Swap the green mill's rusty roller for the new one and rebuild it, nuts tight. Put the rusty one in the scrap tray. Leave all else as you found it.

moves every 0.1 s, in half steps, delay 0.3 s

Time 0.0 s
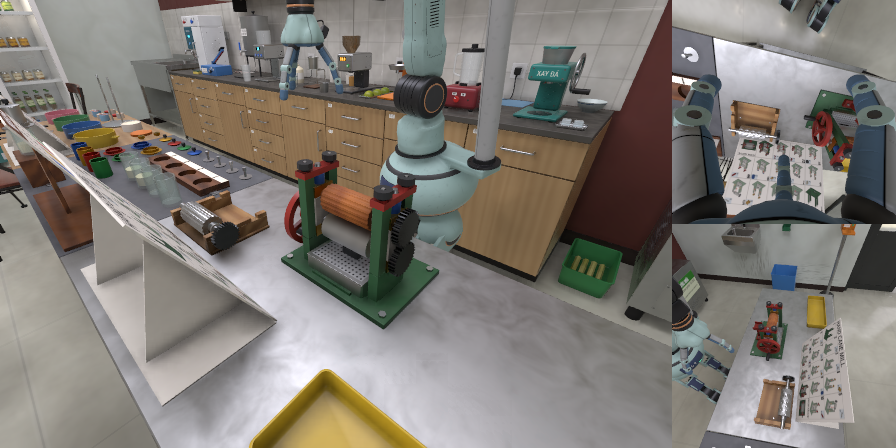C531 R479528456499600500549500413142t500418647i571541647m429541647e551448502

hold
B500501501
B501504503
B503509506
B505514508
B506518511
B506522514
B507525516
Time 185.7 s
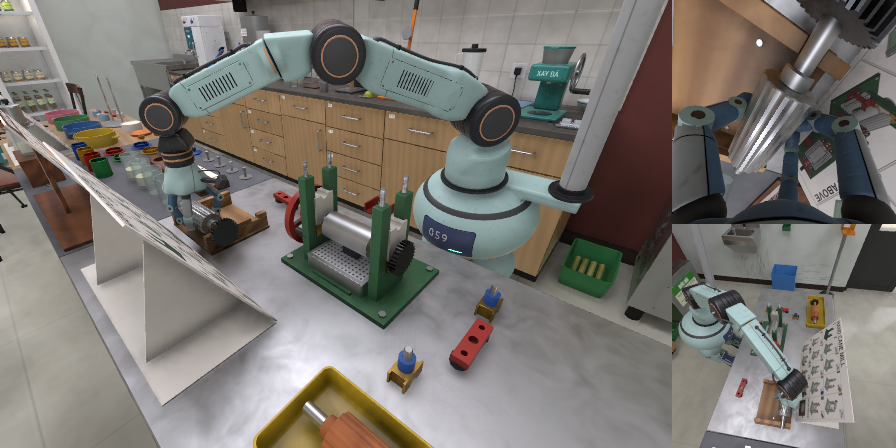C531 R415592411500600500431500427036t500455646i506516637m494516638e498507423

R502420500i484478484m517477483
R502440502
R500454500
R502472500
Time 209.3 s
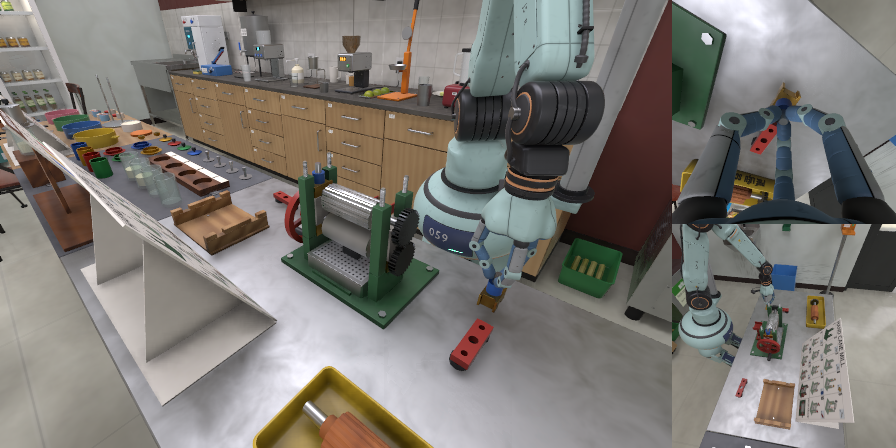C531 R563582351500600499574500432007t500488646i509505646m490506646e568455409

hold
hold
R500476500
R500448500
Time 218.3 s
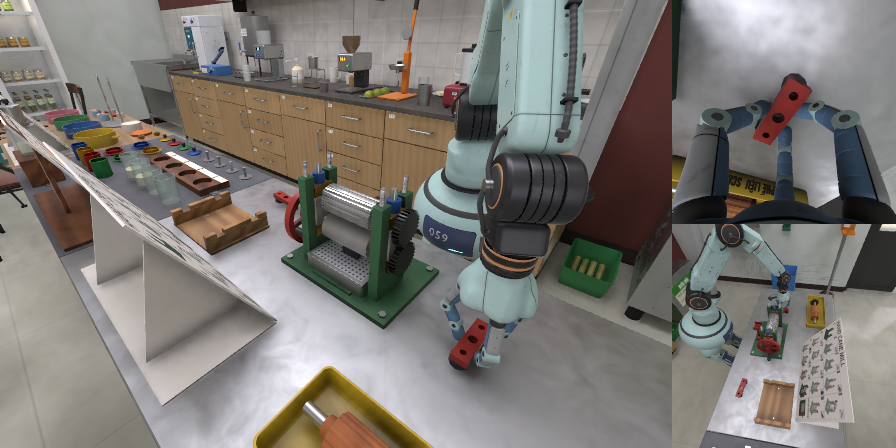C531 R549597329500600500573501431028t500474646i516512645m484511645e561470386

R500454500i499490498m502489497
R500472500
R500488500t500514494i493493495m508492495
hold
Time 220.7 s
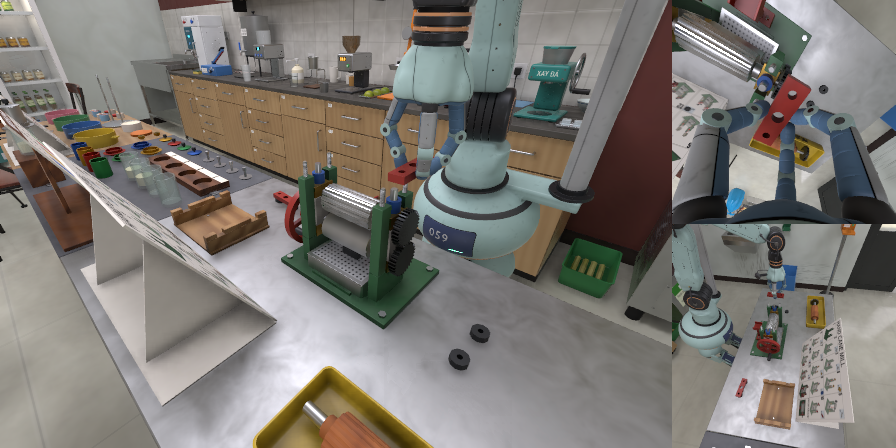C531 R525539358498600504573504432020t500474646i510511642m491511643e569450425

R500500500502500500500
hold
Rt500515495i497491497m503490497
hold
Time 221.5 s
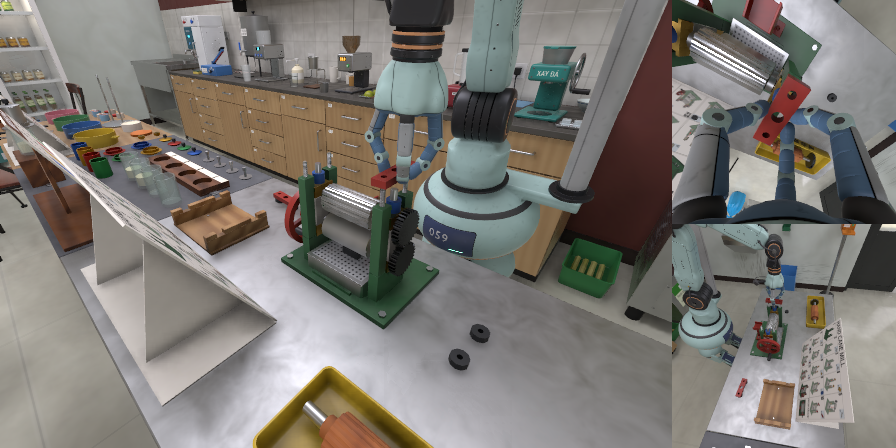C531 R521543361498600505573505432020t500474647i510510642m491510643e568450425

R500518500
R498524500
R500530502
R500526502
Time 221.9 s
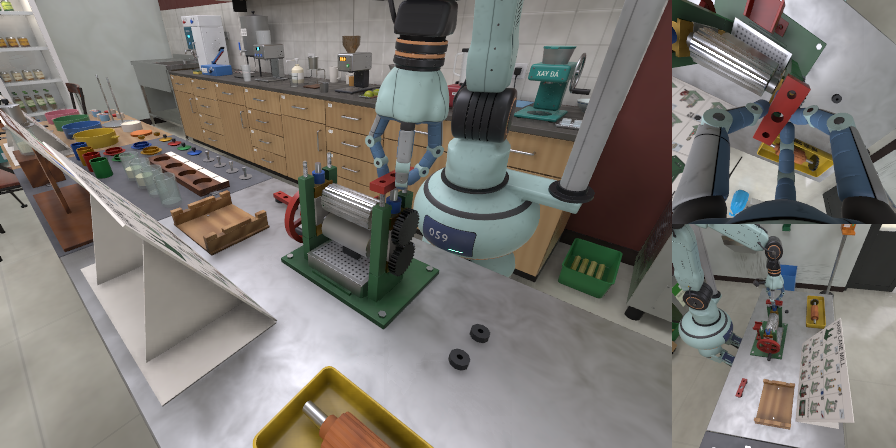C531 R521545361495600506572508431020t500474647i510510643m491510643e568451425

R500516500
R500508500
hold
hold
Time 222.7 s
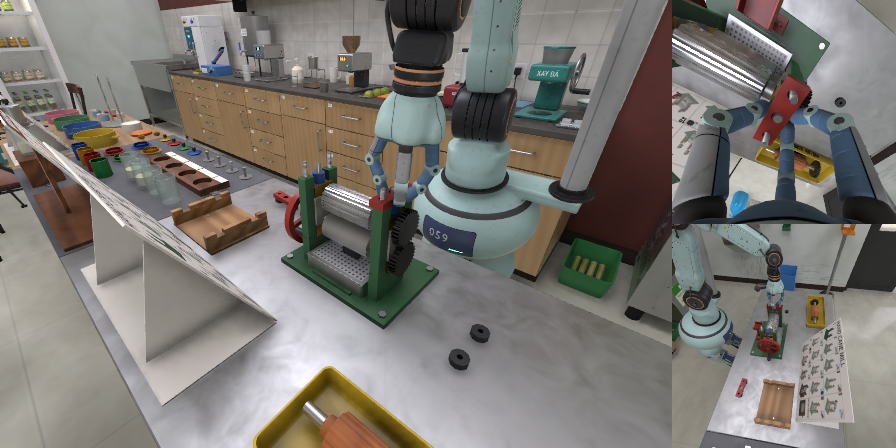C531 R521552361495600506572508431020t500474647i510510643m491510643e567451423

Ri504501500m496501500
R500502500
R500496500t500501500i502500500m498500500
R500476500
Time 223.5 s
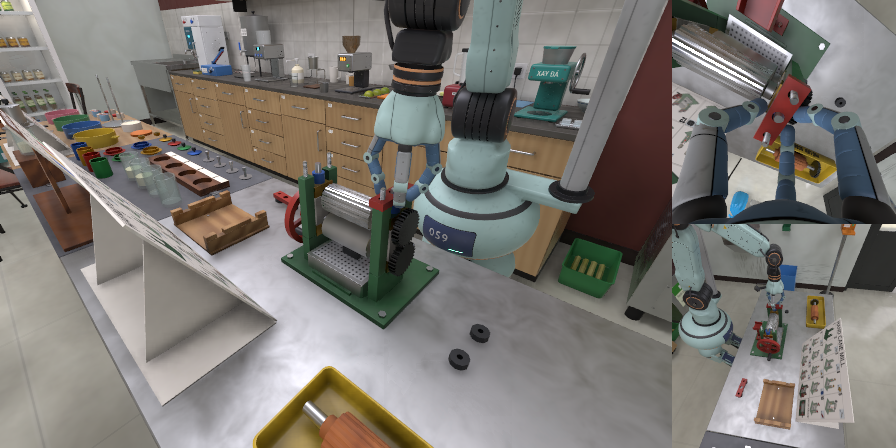C531 R521550361495600506572508431029t500470647i514513643m487513643e567451423

R449482571498530502500i509502503m490502503
R439496587498532500500t500500499
R435500593498534500500i504501501m496500501
R432500595500534502500m498500500
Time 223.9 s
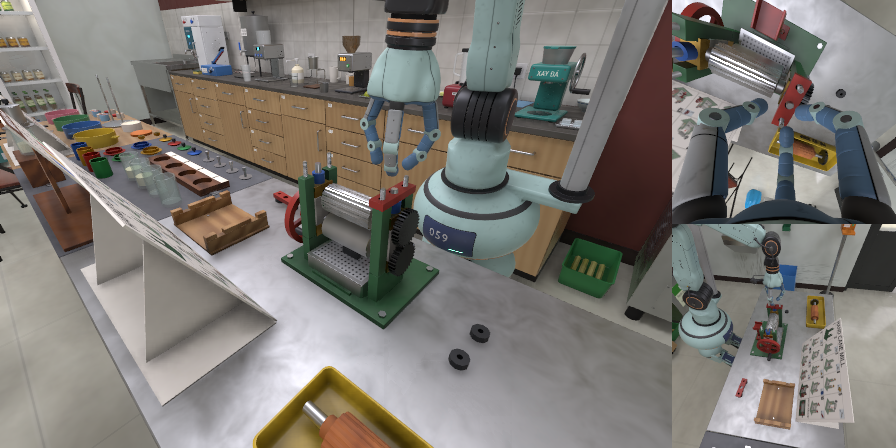C531 R518539366495600505564507423035t500470647i519514645m481514645e570450428

R432500595500534502500
R432500595500534502500i501500500
R432500595500534502500
R430502598500536502500
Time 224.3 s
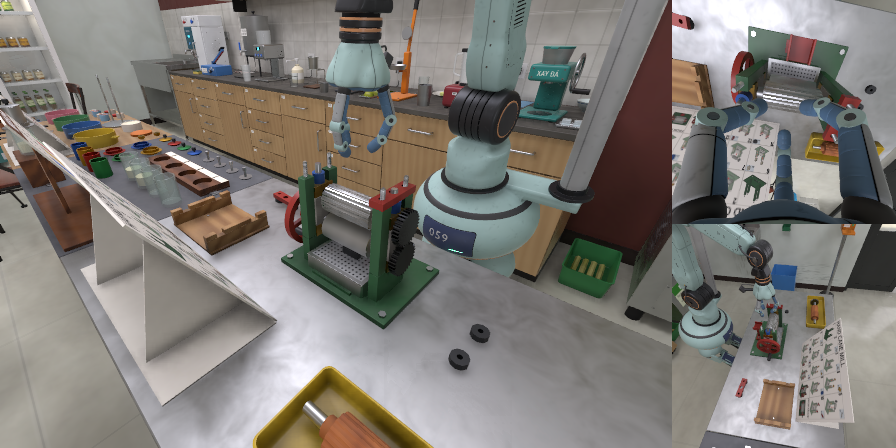C531 R504538386496600504542505410042t500470646i525515646m475515647e573449431

R432502597500534502500
R432502595500534500500
R430502594500534500500
R430502596500534502500
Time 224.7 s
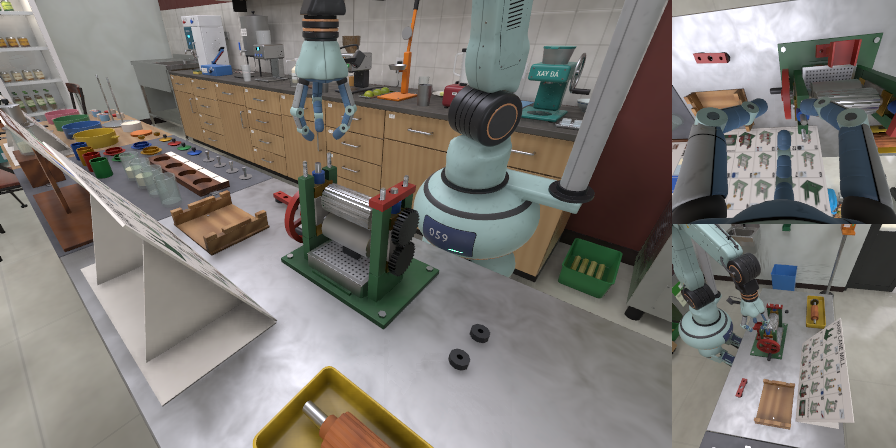C531 R489538407497600503517503402043t500470646i525515646m475515646e570449430

R432504599500536502500
R434514595500538500500
R437532587500540500500
R450564569500544500500
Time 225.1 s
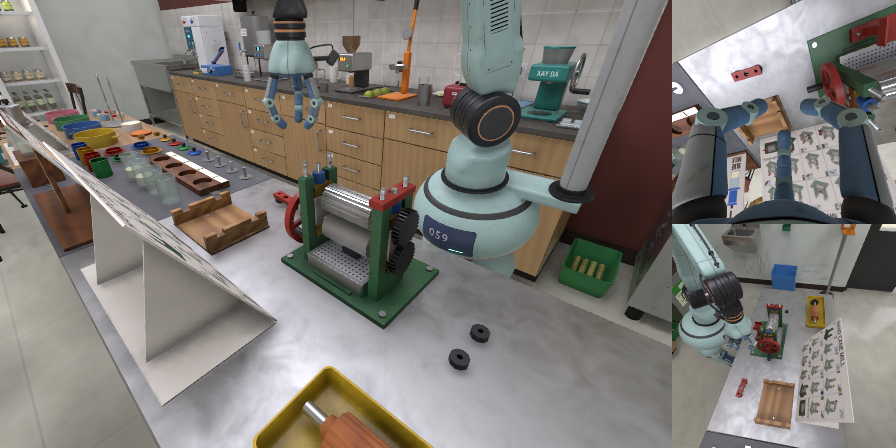C531 R475538428498600502491502400043t500470646i525515646m475515646e559452430

R464594546500544502500
R483610524500540502500
R495616507500536500500
R500616500500534500500
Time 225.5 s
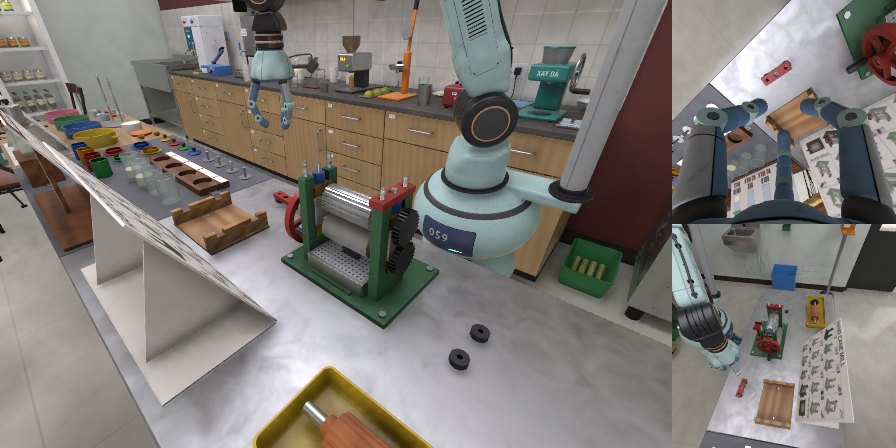C531 R462545446499600501462501408043t500470646i525515646m475515646e544457434

R500608498500532500500
R500582498500524500500
R500554500500516500500
R502528500500508502500
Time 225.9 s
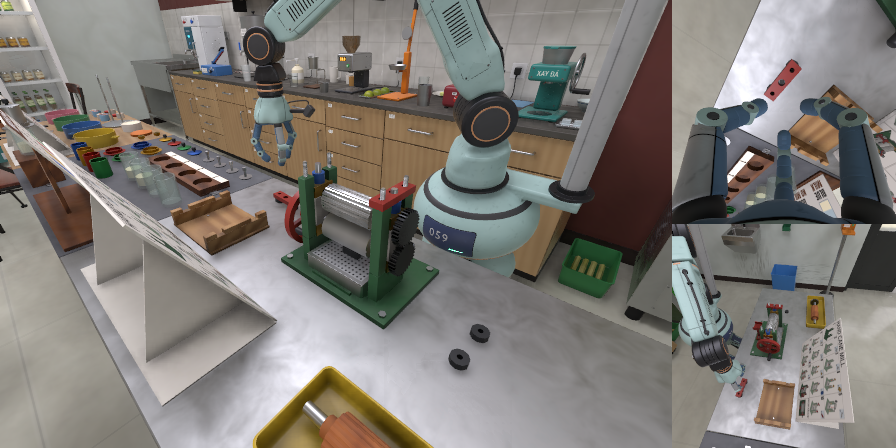C531 R460570450500600500437500422043t500470646i526515646m475515646e532463436

hold
hold
R500500500500500500500
hold
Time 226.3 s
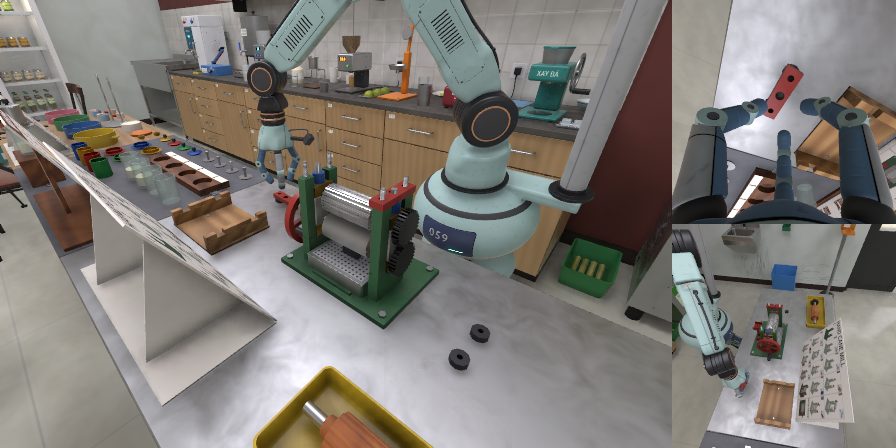C531 R460583450500600500427500431043t500470646i526515646m475515646e526467436

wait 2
R500518500
R502536500500502500500
R502544500
R502544500
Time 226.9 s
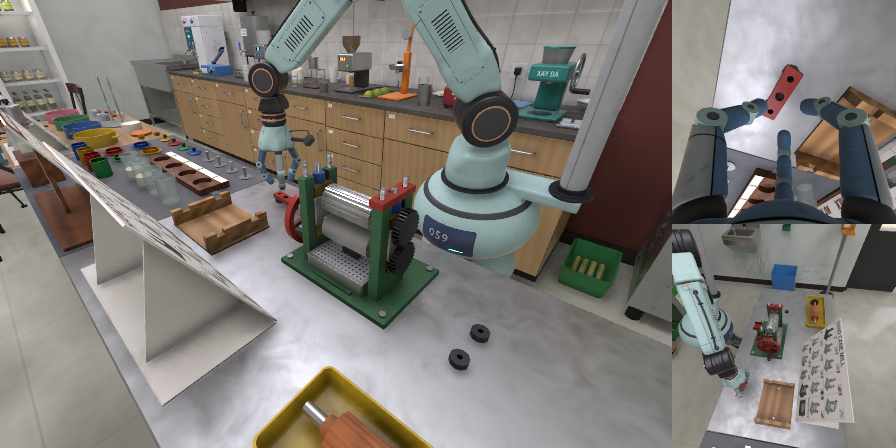C531 R460583450500600500427500431043t500470646i526515646m475515646e526467436

R500540500
R500534500
R500518500500500500500
hold
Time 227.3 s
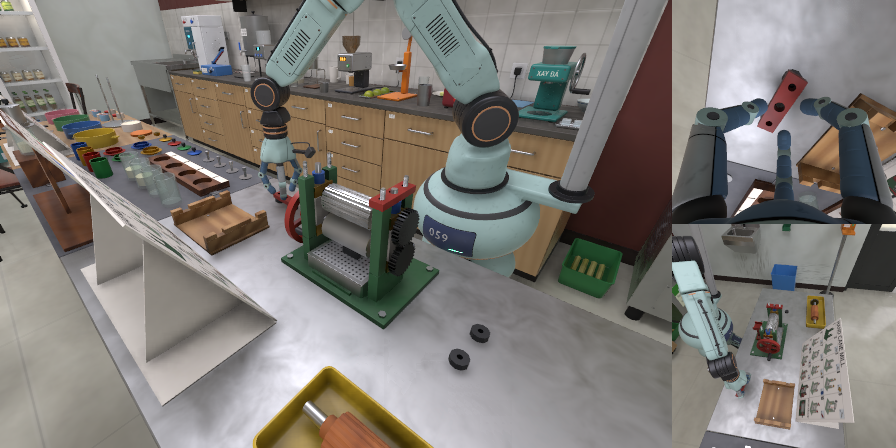C531 R460592450500600500427500432043t500470646i526515646m475515646e522470437

hold
R500500500t500504500i496498500m504498500
hold
Rt500504500i496498500m504498500
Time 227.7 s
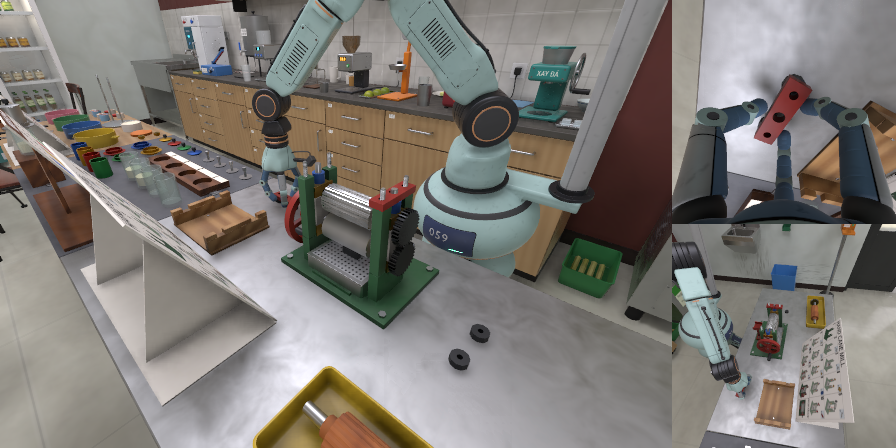C531 R460596450500600500427500432043t500470646i526515646m475515646e520473437

Ri496497500m504497500
Rt500499500i496497500m504497500
Ri501500500m504497500
Rm505496500
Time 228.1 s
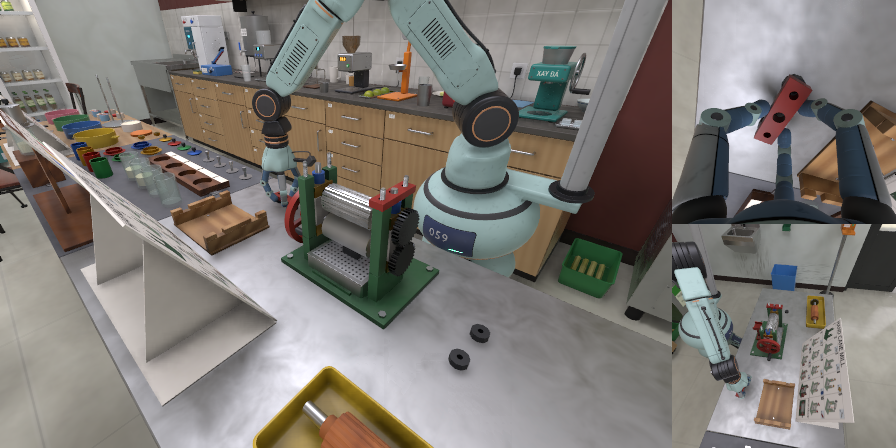C531 R460596450500600500427500432036t500473647i522513647m478513647e520473437

Ri499499499m501499499
Rt500507498i492495497m506496497
Rt500512496i485491494m511492493
Rt500515495i484490493m515490492
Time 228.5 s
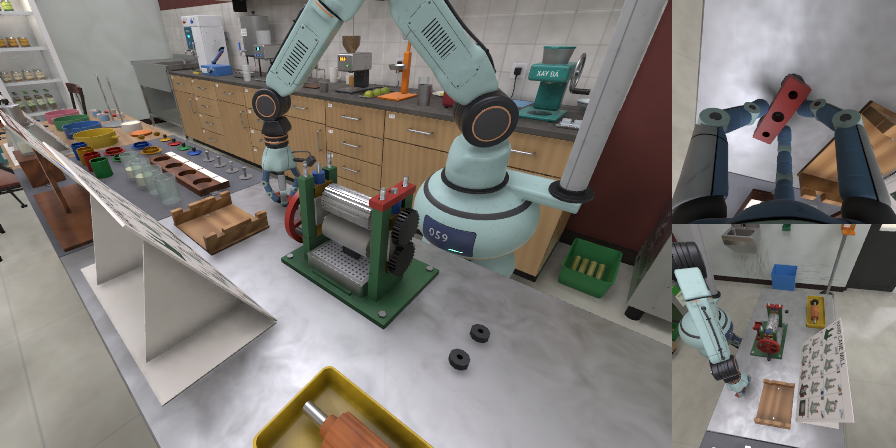C531 R460596450500600500427500432034t500472647i522513647m482511647e520473437

Rt500514494i489491494m511490493
R500486500t500516494i495491497m506491496
R500464500t500515494i498491497m503491497
R500450500i499491498m502490498
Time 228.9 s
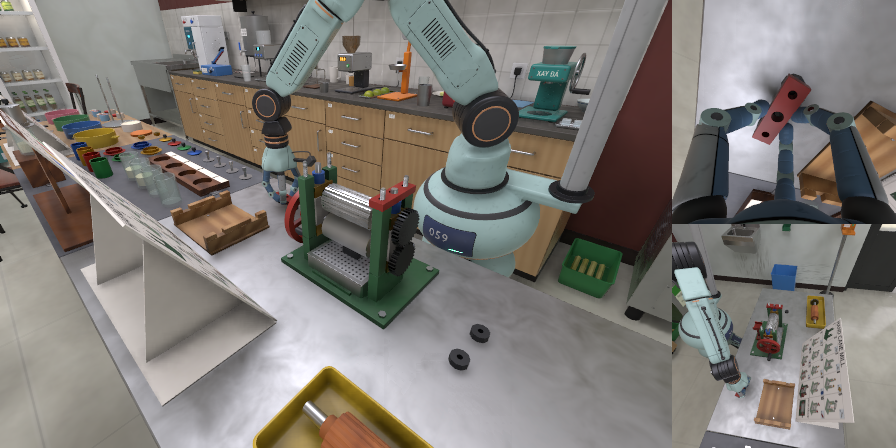C531 R460596450500600500427500432021t500473647i510510643m490510643e520473437

R500448500
R500462500t500514495i493492495m508492495
hold
R498496500
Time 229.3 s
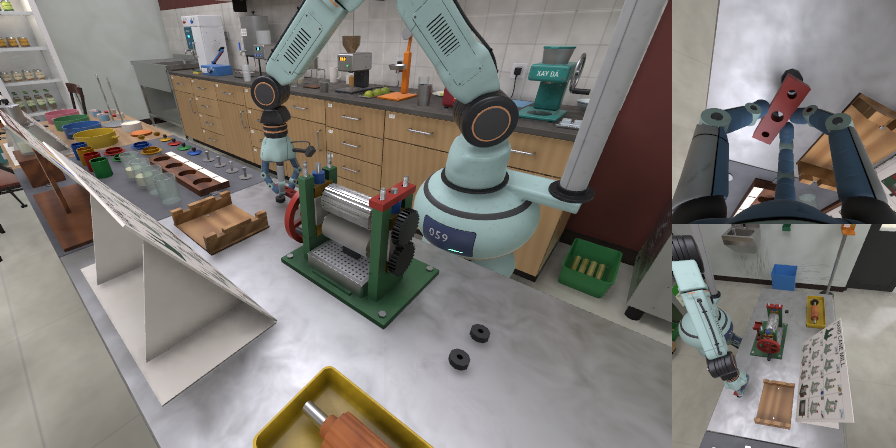C531 R460589450500600500427500432021t500473647i510510644m490509644e523470437

hold
hold
Rt500515494i495492496m504492496
hold
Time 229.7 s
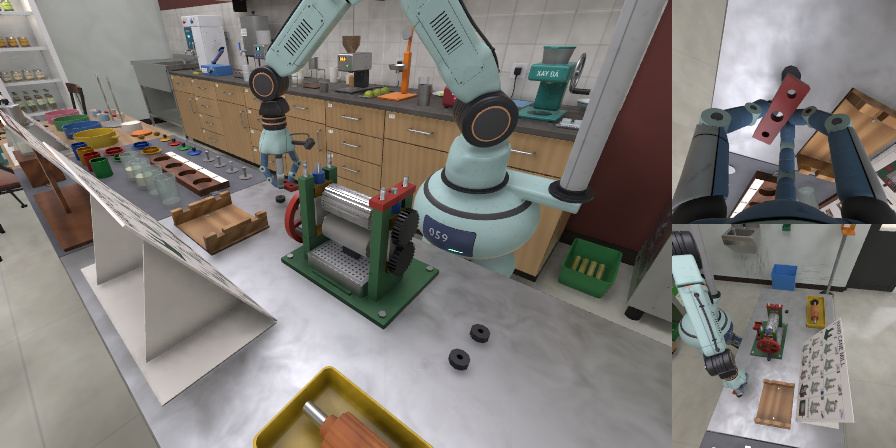C531 R460585450500600500427500432019t500473647i509509643m493510643e525468437

hold
R502474500500510498500
R500446500498520498500
R500418502498530500500
R500398502498538498500
R500388500498542496500
R498384500498546496500m503491496
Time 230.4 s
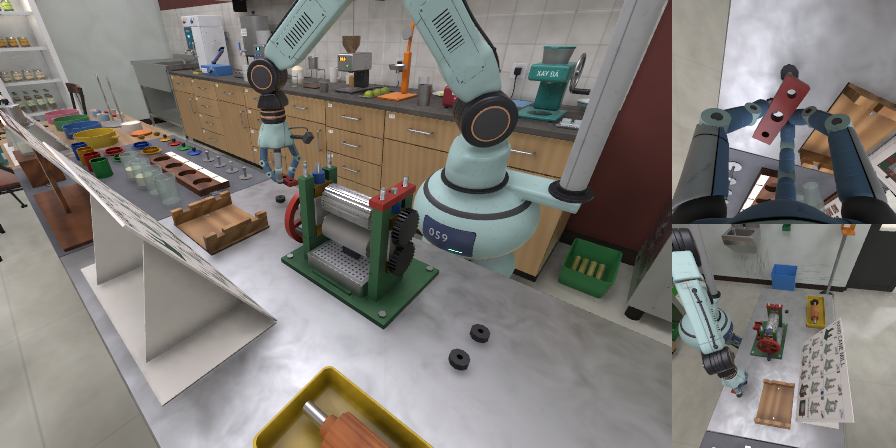C531 R460580449501600500422500438019t500473647i509509643m493509643e528466437

R500388496498546496500
R506394485500546496500
R519422458500546496500
R532456431498546496500
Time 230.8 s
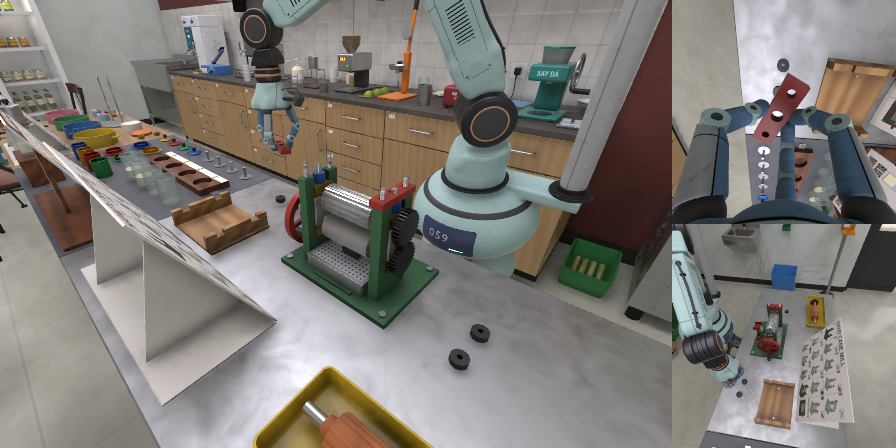C531 R460556450502600498406501465019t500473647i508509643m493509643e537460436

R545480411498546496500i496491496
R550494401500544496500
R553498395501546494500
R551498395499546494500
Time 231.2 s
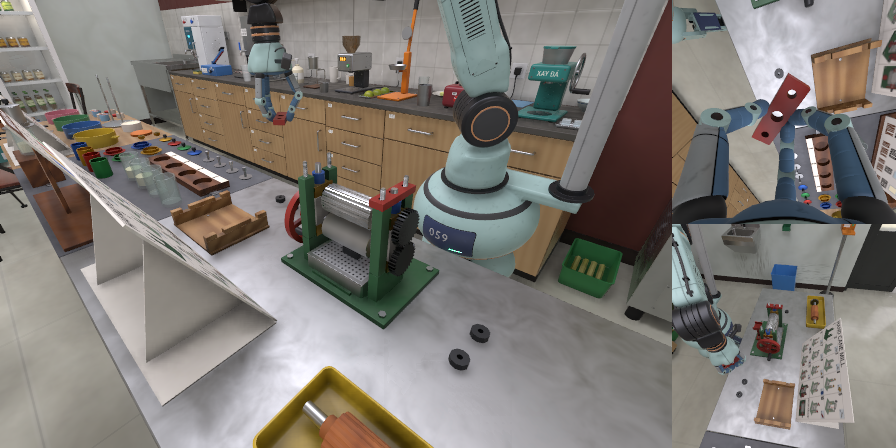C531 R464539441503600496400503500019t500473647i508509643m493509643e546456434

R551500395499544494500
R550500397498544496500
R548500405498542496500
R542504416498538496500i497491497m502490497
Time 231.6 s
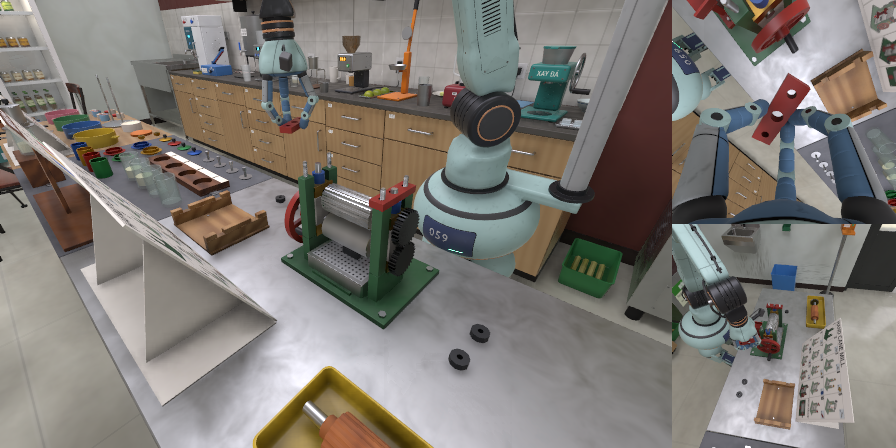C531 R475538419505600495406506533019t500473647i508509643m493509643e555453429

R527516445498530496500
R513524471498522496500
R505518489498512498500
hold
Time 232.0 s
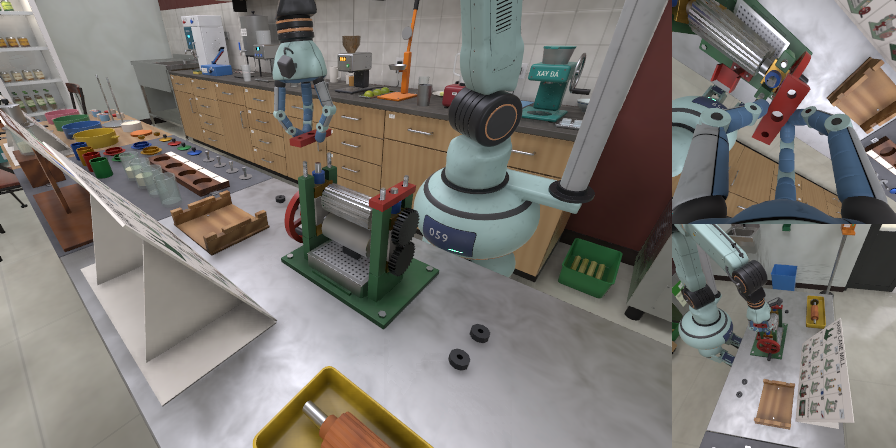C531 R485539398506600494421508561019t500473647i508509643m493509643e561452427

R500500500500500500500
hold
hold
hold
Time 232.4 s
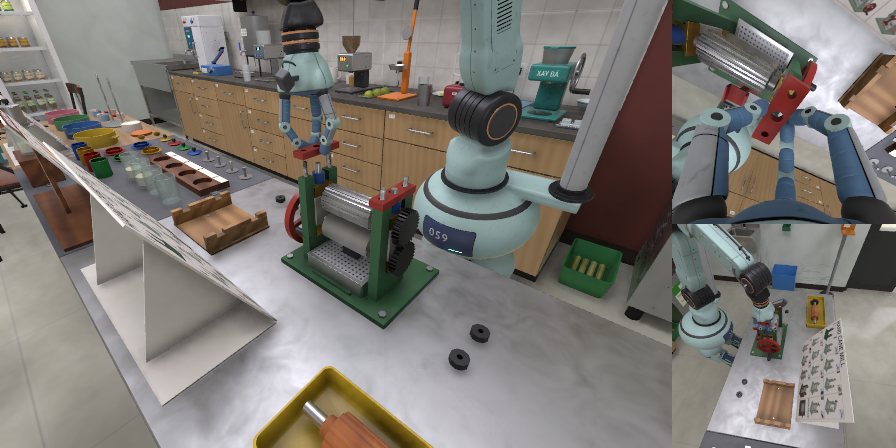C531 R487542394507599492428510569019t500472647i508509643m492509643e560452426

R500506498500498502500
R500514496502494504500i498490497
R500516496502496504500
R500518500
R500524502
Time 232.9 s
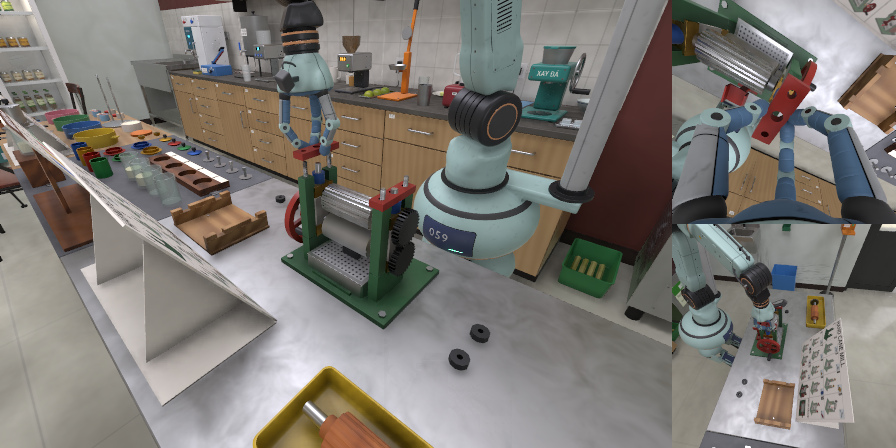C531 R487543394506600493428509568019t500472647i508509643m492509643e560452426

R500528500
R500526500
R500516500
R500508500
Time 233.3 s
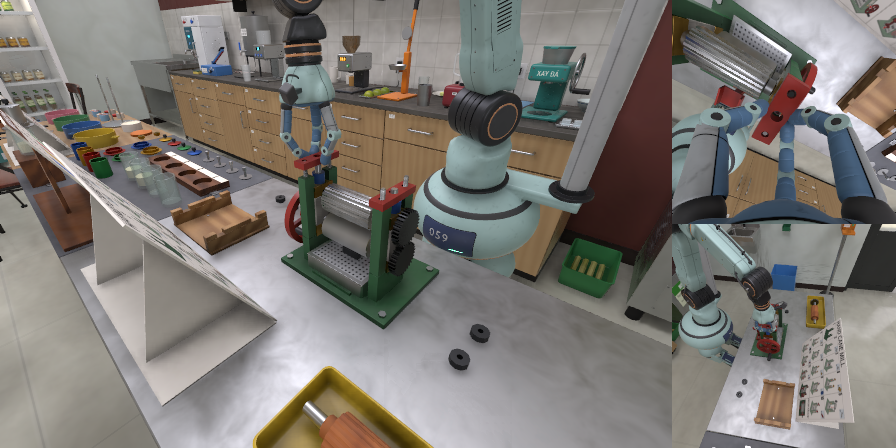C531 R487548394504600494426508567019t500472647i508509643m492509643e559452426

hold
hold
R500504500t500508497i499495498m501496498
Rt500501500i499500500m501500500
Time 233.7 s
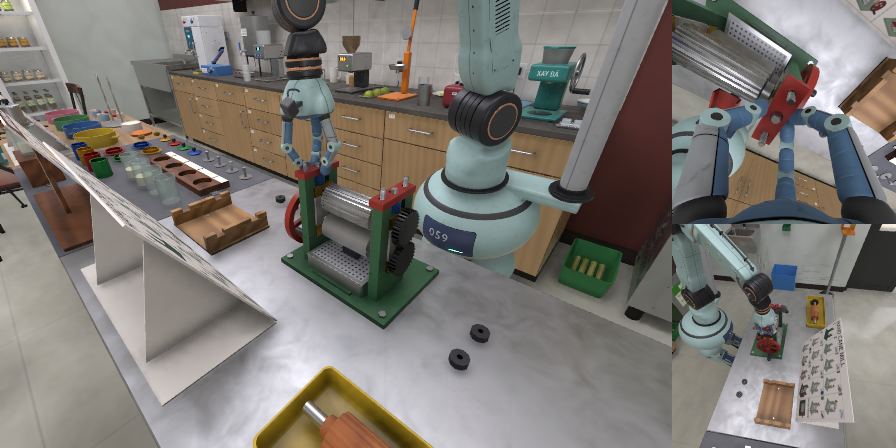C531 R487552394504600494426508567019t500472647i508509643m492509643e558453425

Rt500498500i502501500m498501500
R500504500502500500500t500496500i504502501m496502501
hold
hold
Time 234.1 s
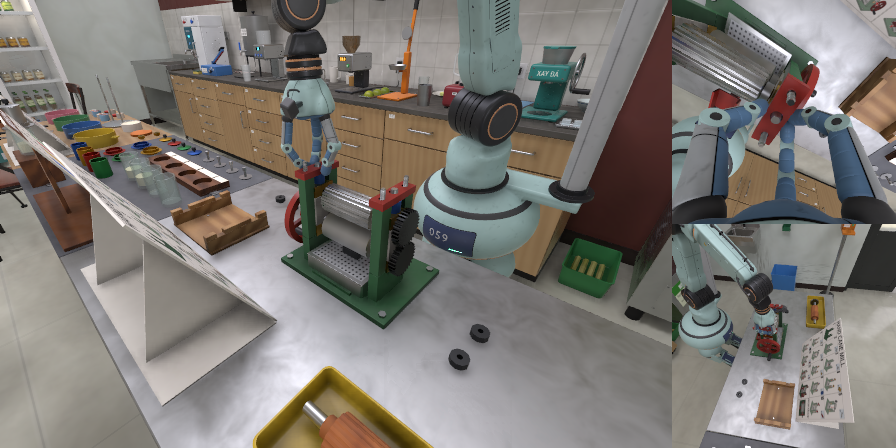C531 R487552394504600493426508567020t500471647i508510643m492510643e558453425

R500476500t500502500i506502501m494502501
R500450502500498500500t500504500i509503502m491503502
R495440509500486502500i509502502m490502502
R487442525498472502500t500503500i507501502
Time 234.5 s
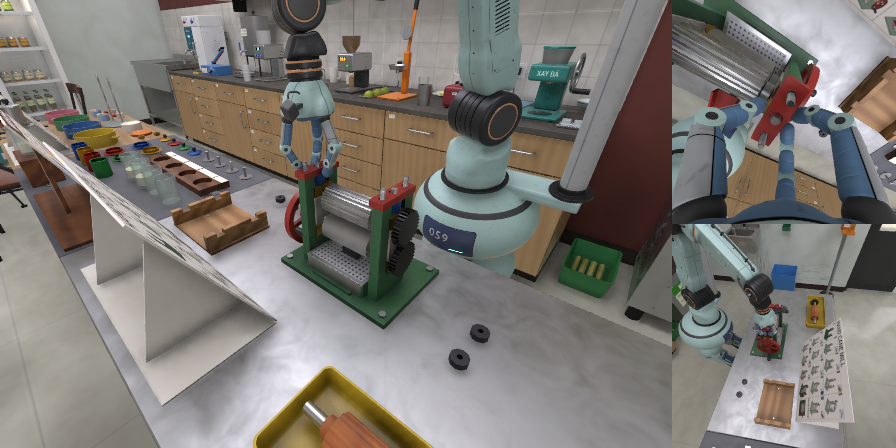C531 R487552394504600494426507567027t500468647i512511644m489511644e557453425

R472464553498460502500m495501501
R458486584500450502500i503500501
R450498601500446504500m498500501
R445500606500444504500
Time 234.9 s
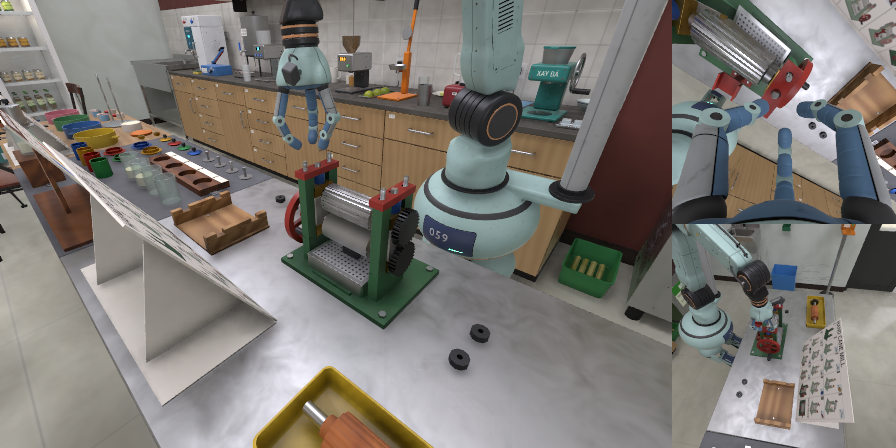C531 R485539398504600494417507555036t500472647i521513646m479513645e561452427

R445502608502444504500
R445502606502444504500
R445502606502442504500
R447506606502442504500
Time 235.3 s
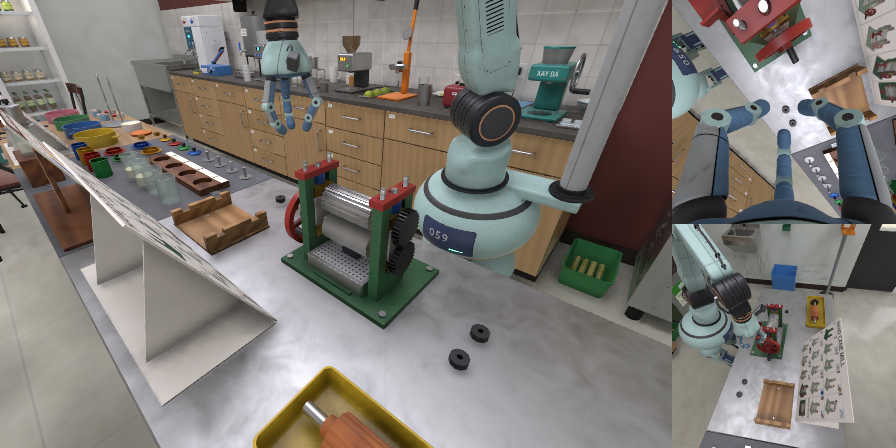C531 R474538420504600495402504517038t500473647i523513647m476514646e556453429

R448522603502438504500
R453544593501432506500
R464576568501428506500
R479602540502432504500
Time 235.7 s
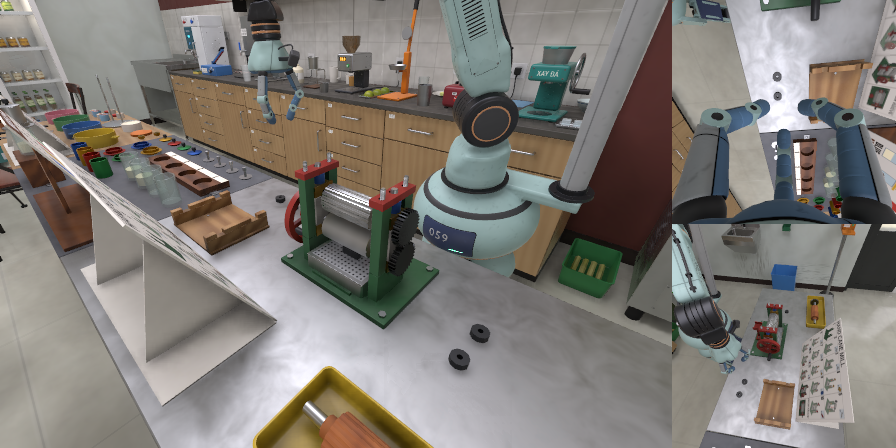C531 R463539443503600496404502474038t500473647i523513647m476514647e545456434

R492618517502436504500
R498624504502440504500
R500620498502444502500
R500614496502448502500
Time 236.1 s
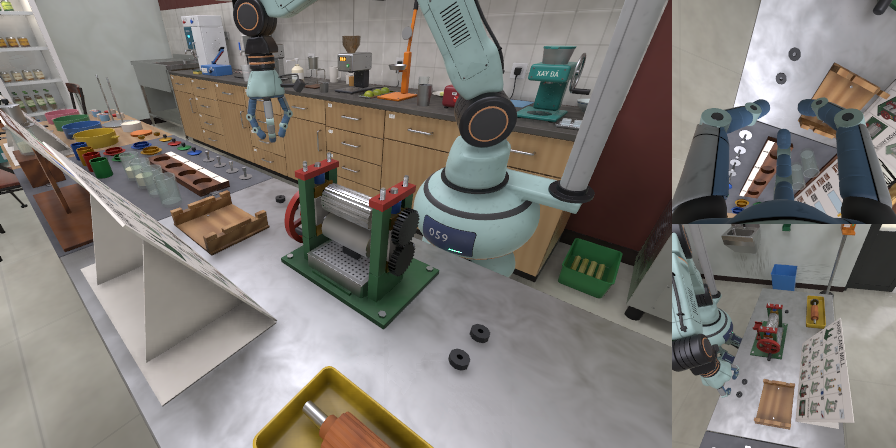C531 R456557456502600498430499429038t500473647i523513647m476514647e534462439

R502586498502460504500
R502558498502472502500
R502528498502486502500
R500510498
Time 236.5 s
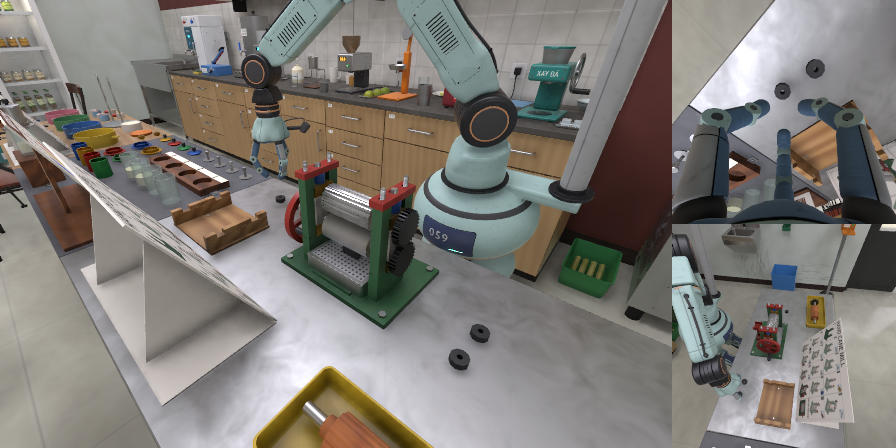C531 R456582456501600499464499407038t500473647i523513647m476514647e524469440

hold
R500500500
hold
hold
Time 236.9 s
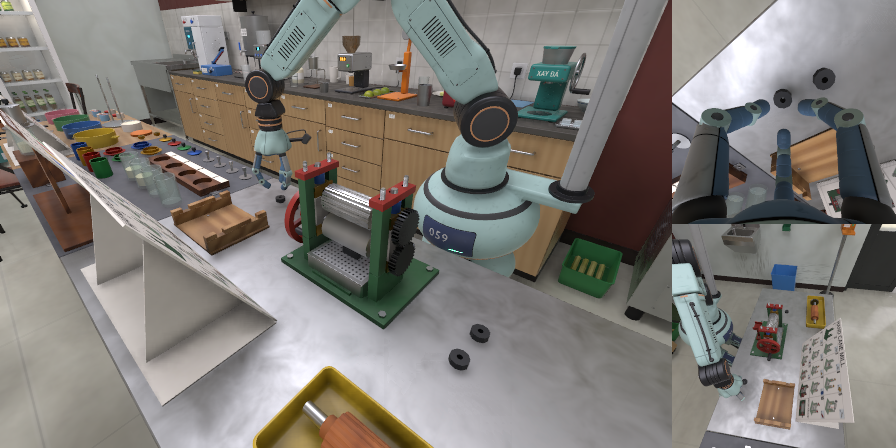C531 R456588456500600500472500404038t500473647i523513647m476514647e521471440

R502516502
R502532502
R502540502500500498500
R502540502t500506500i496498500m504498500
R502534500
R500528500t500506500i496498500m504498500
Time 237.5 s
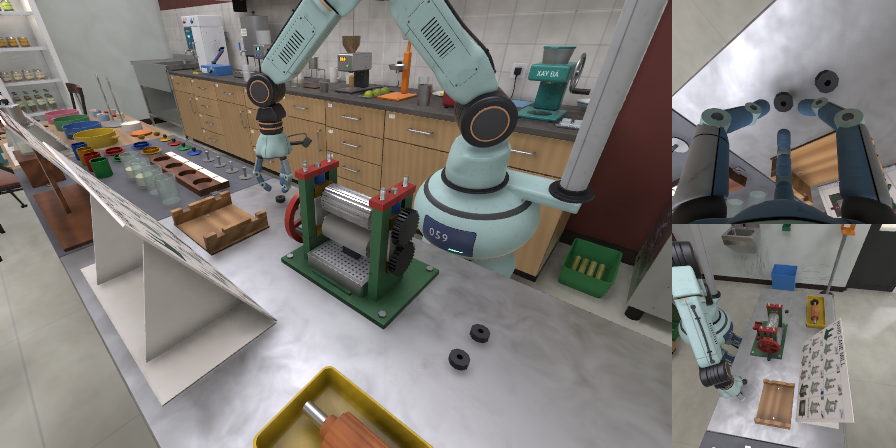C531 R456591457500600500472500404038t500473647i523513647m476514647e520472440

R500516500t500506500i496498500m504498500
Rt500506500i496498500m504498500
Rt500503500i495497500m504497500
Rt500503498i496498498m504498498
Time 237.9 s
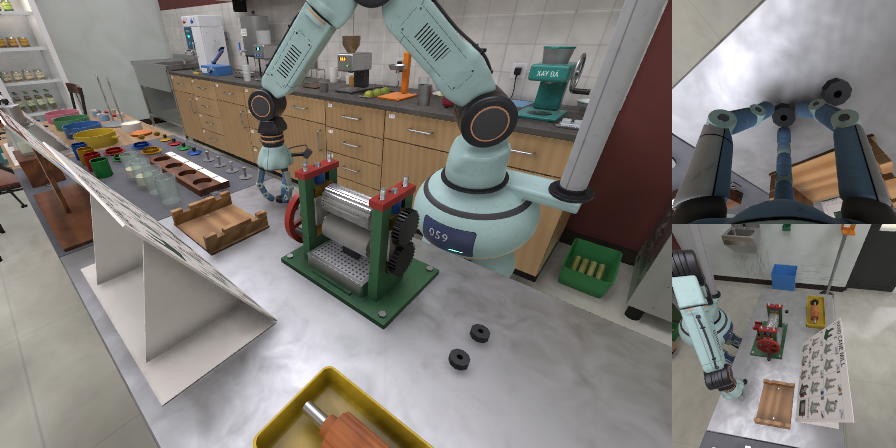C531 R456599457501600500472500404029t500479647i520511647m480512647e516476441

Rt500507496i491495495m509495495
R500498500t500512494i487492492m514492492
R500478500i487492493
R500456500
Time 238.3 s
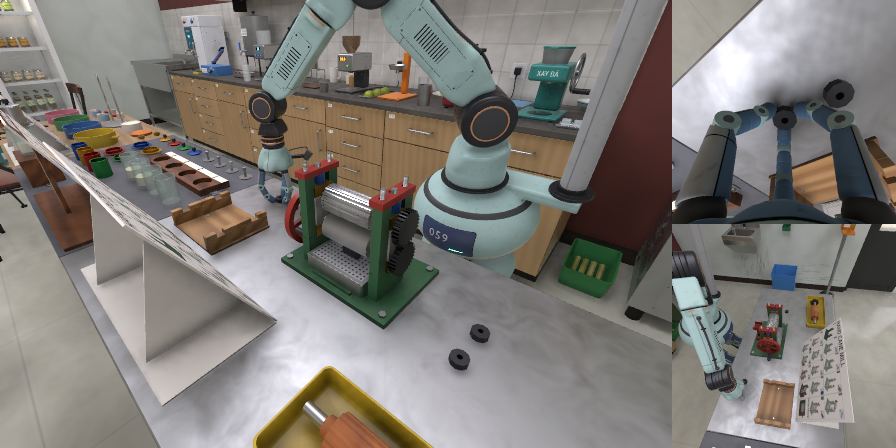C531 R456599457500600500472500404025t500481647i518511647m481511647e516476441

R500448500
R498454500
R498472500
R500490500
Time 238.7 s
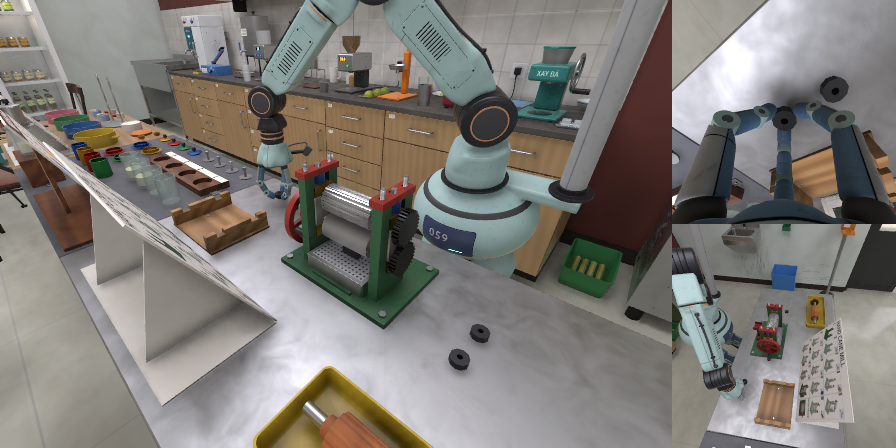C531 R456595457500600500472500404023t500482646i517510646m483510646e518474440

hold
hold
hold
R500474500500488500500
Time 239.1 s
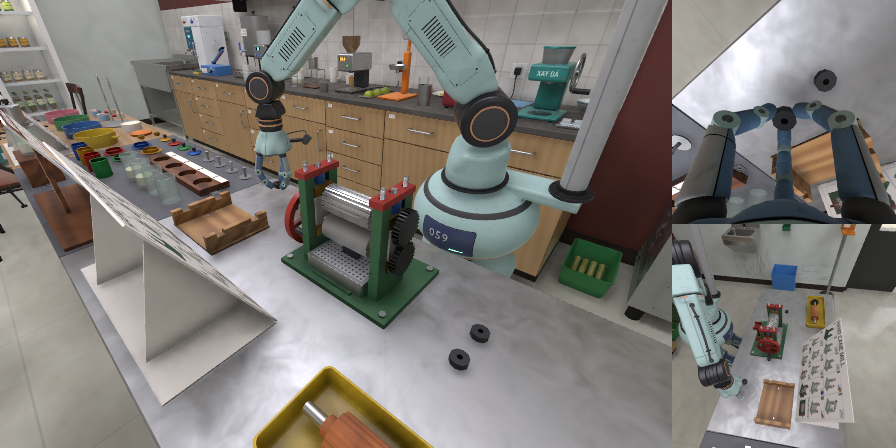C531 R456588457500600500472500404023t500482646i517510646m483510646e521471440

R500444500500472500500
R500412500498458500500
R500390502498448500500
R500382502500444500500
R500378500500440500500
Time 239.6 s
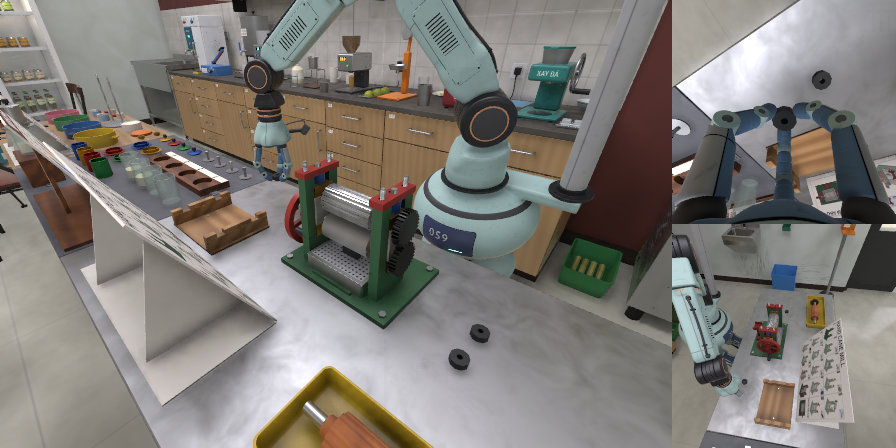C531 R456580457500600500486500401023t500482646i517510646m483510646e524469440

R502380496500438500500
R505384489500438500500i488491494m512492494
R523414462498438500500
R542448435498436498500
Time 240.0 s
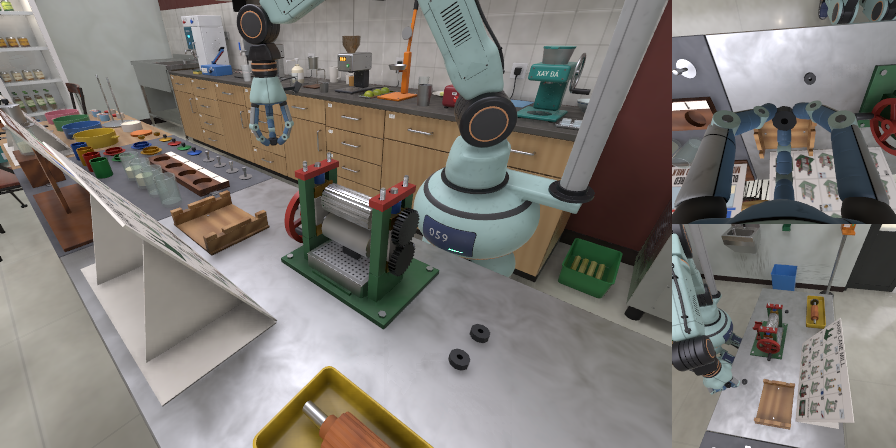C531 R456554457500600500530500404023t500482646i517510646m483510646e534462439

R557476412500438498500
R562492401500442500500
R567498395498442500500
R566500399498442500500
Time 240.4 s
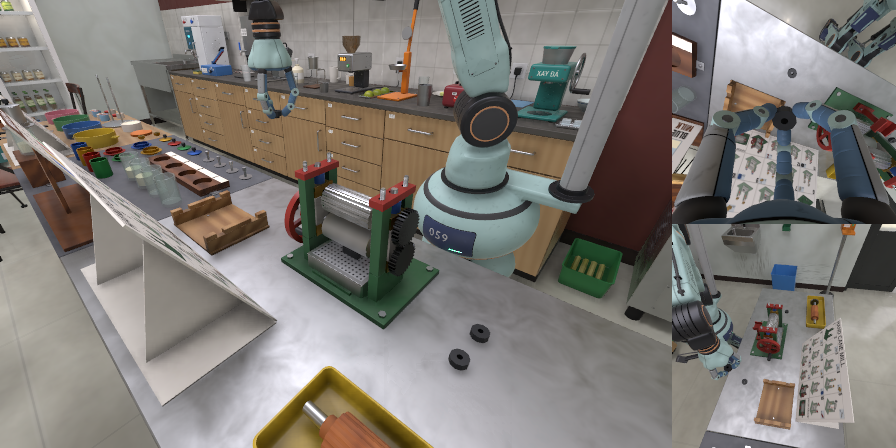C531 R463537447500600500570500429023t500482646i517510646m483510646e545456435

R567500397498440500500
R567500397498442498500
R567500397498442498500
R562500403498446500500
